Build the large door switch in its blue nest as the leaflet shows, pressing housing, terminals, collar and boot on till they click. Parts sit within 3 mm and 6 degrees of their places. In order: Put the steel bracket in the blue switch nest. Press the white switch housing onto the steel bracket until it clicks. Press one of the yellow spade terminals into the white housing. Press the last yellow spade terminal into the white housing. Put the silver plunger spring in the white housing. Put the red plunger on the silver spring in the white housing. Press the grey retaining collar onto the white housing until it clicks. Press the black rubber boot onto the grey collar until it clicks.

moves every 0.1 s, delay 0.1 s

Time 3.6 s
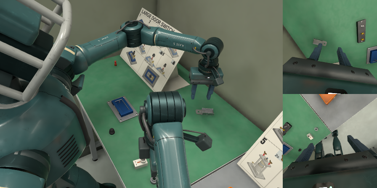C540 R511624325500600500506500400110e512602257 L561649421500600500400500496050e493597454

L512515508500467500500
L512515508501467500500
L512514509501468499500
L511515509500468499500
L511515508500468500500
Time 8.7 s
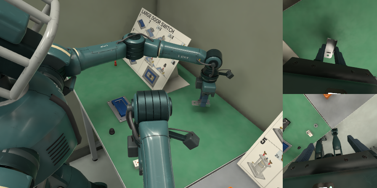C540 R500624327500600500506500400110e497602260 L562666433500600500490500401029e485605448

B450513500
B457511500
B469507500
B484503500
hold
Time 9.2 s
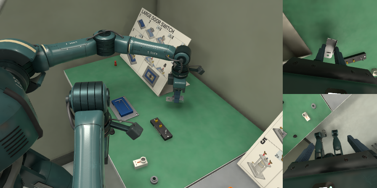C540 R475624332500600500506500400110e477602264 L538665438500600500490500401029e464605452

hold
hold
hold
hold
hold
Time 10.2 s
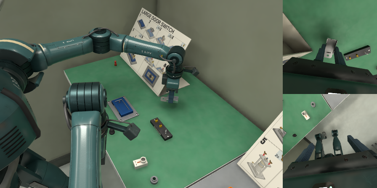C540 R476624332500600500506500400110e477602264 L532665437500600500480500402029e460605458

L446497495499525501500
L446497495500525501500
L446498496500525501500
L446499497500525501500
L447502496500525501500
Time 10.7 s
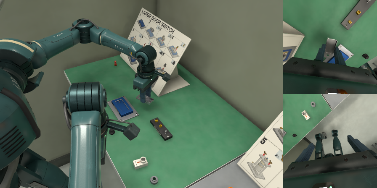C540 R476624332500600500506500400110e477602264 L501664435501600500435501424029e436604478

L451505495499524501500
L464510497499519501500
L479513499500513501500
L491510500
L497505500
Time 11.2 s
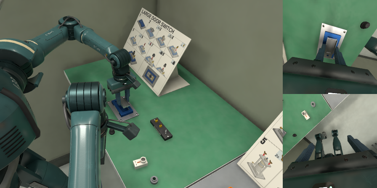C540 R476624332500600500506500400110e477602264 L482668434500600500413500451029e425605483

L500502500
L501502500
hold
hold
hold
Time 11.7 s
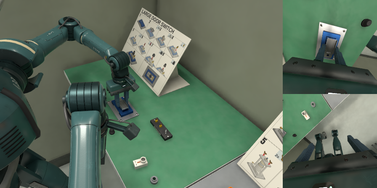C540 R476624332500600500506500400110e477602264 L481669434500600500413500451029e425605483

hold
L500499500500501500500
L501499500
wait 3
L501500501
L502501502
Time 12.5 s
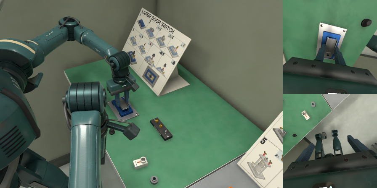C540 R476624332500600500506500400110e477602264 L482669434500600500412500452029e425605483

L501503502
L500504502
L500504501
L500505500
L500506500
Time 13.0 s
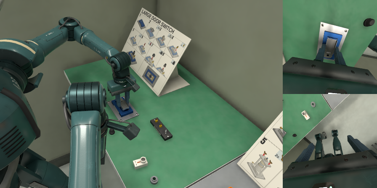C540 R476624332500600500506500400110e477602264 L482671435500600500413500452029e425606483

L500505500e501498500
L500505500
L501505500
L501504500
hold
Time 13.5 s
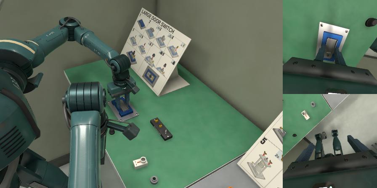C540 R476624331500600500506500400110e477602264 L482673435500600500413500451029e426606483

hold
hold
L501501501500500500537
L501500501
hold
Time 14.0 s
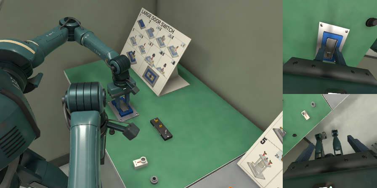C540 R476624331500600500506500400110e477602264 L482673435500600500413500451039e426606483

L500497499
L501486497
L503476492500501500500
L507477477500502500500
L512484460500503500500
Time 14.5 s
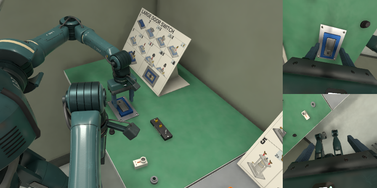C540 R476624332500600500506500400110e477602264 L484665430500600500412500453066e429604481

L514490451500503500500
L514494449500503500500e543497475
L513497450499503500500e540496473
L513499451499503500500
L514500451500503500500
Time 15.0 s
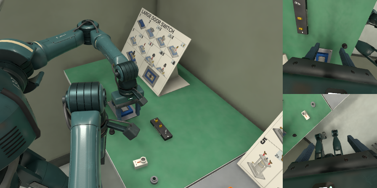C540 R476624332500600500506500400110e477602264 L491662402500600500409500458066e452603467

L514501449500503500500
L513502449500503500500
L513503450499503499500
L513505453499503499500
L513508456500503500500
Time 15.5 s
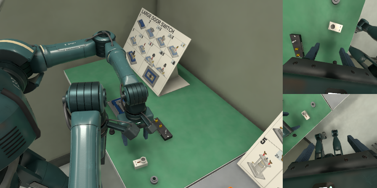C540 R476624332500600500506500400110e477602264 L498663377500600500407500463066e467605449

L509511468500502500500
L504512482
L502508493
hold
hold
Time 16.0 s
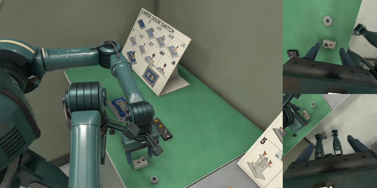C540 R476624332500600500506500400110e477602264 L501668365500600500406500465066e473608434

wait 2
L501509501500501500500
L501517501
L501518501
L501515501
L500509500
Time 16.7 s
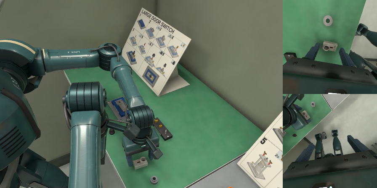C540 R476624332500600500506500400110e477602264 L501674365499600500406499466066e473611434

hold
L500500500
hold
hold
L500500500500500500469
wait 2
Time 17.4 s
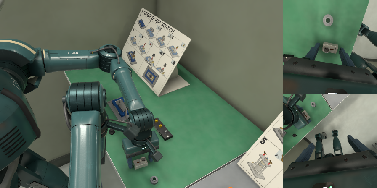C540 R476624332500600500506500400110e477602264 L501676365500600500406500466060e473612434

hold
hold
hold
L500493502500497500500
L499481505500490500500
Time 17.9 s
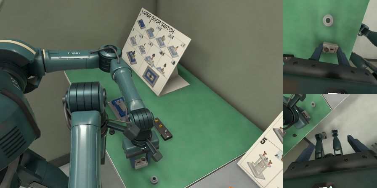C540 R476624332500600500506500400110e477602264 L501676365500600500406500465046e473612434

L497475515500481500500
L492477531500473500500
L488483542500469500500e482488539
L486490546500468501500
L486495547500467501500
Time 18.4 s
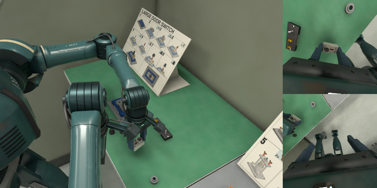C540 R476624332500600500506500400110e477602264 L497664383500600499435500424046e465605451

L486497549501467501500
L487498549501467501500
L488499549500467500500
L488501549500467500500
L488501549500468501500
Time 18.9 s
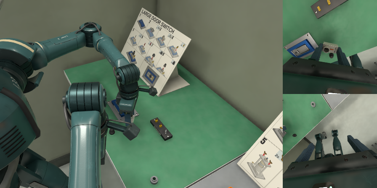C540 R476624332500600500506500400110e477602264 L491663407500600499488499401046e451605468

L487502547500468501500
L487503544501469500500
L488505538501473500500
L491507527500481501500
L495506515500489501500
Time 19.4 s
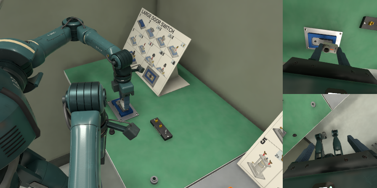C540 R476624332500600500506500400110e477602264 L484665431500600499543499409046e430605481

L498503505
L500502501501499500500
L500502500
hold
hold
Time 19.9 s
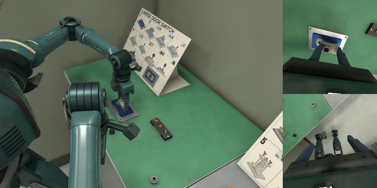C540 R476624332500600500506500400110e477602264 L483667433499600500548500413046e427605482

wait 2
L500501500
L499503500
L498504500500499500500
L499505500
L500505500
L500505500
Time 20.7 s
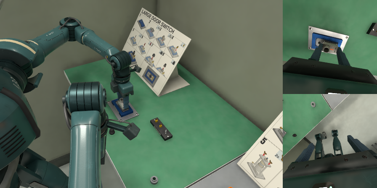C540 R476624332500600500506500400110e477602264 L483669433499600500549500413046e427606483

L500505500
L500505500
L500505500e501497500
L499505500
L499505500
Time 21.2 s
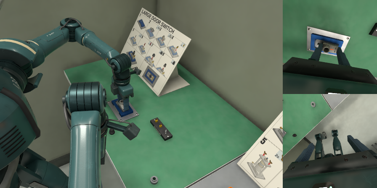C540 R476624331500600500506500400110e477602264 L483671433500600500549500413046e427606483

hold
hold
L499502500500500500514
L499500500500500500508
L499498501
L500496501
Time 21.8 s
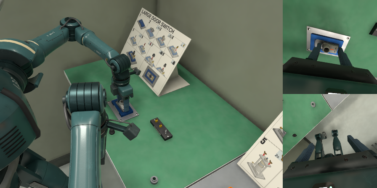C540 R476624332500600500506500400110e477602264 L482671433500600500549500413055e426606483

L500488500
L502479498
L514479490
L527484482
L535492477
